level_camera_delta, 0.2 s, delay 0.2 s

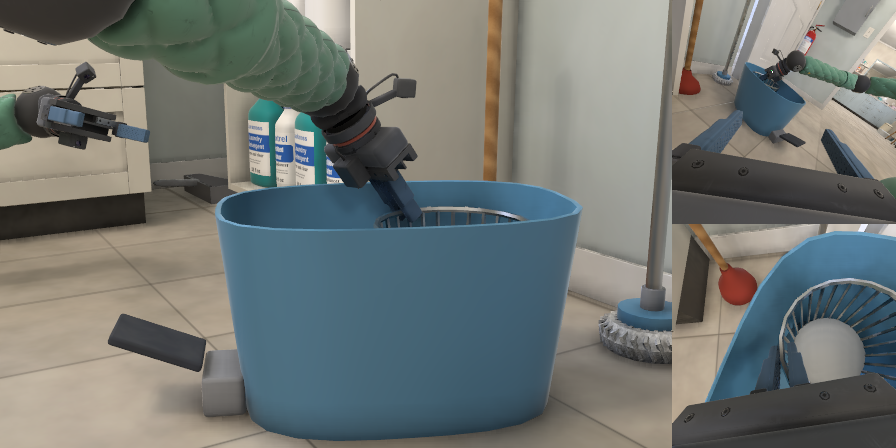R 87 205 954, 51 81 28, 57 -7 -82, 11. L -351 116 1178, 75 7 -65, -61 -29 -74, 110. Camera 418, 0 23 97, 100 1 0

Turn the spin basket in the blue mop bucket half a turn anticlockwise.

R481501480499465501496 L500500500500500500500
